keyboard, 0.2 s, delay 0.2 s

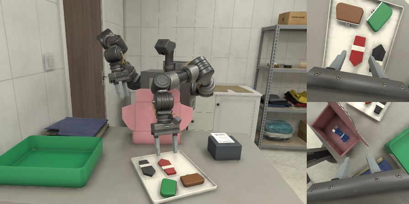R -149 253 1078, 23 97 -12, -48 0 -88, 46. L 62 427 814, 8 97 -24, -95 0 -33, 64. Base. Camera 504, 0 26 97, 100 -2 0

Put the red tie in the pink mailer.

-
